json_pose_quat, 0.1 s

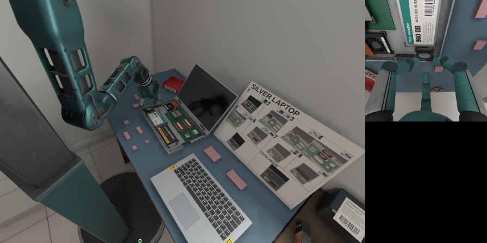R 360 42 856, 12 23 -97, -56 82 13, 33, tips 0 -25 152, 22 13 153, -21 12 152. Base. Camera -140 -401 1419, 63 29 -72, 49 -87 8
{"arm": {"position": [0.360, 0.042, 0.856], "rotation": [0.091, -0.284, 0.950, 0.096], "gripper": 0.033, "thumb": [0.000, -0.025, 0.152], "index": [0.022, 0.013, 0.153], "middle": [-0.021, 0.012, 0.152]}, "base": [0.000, 0.000, 0.000]}

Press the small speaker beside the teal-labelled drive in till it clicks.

{"arm": {"position": [0.365, 0.044, 0.860], "rotation": [0.093, -0.268, 0.954, 0.094], "gripper": 0.041, "thumb": [0.000, -0.031, 0.152], "index": [0.027, 0.015, 0.152], "middle": [-0.027, 0.016, 0.152]}}
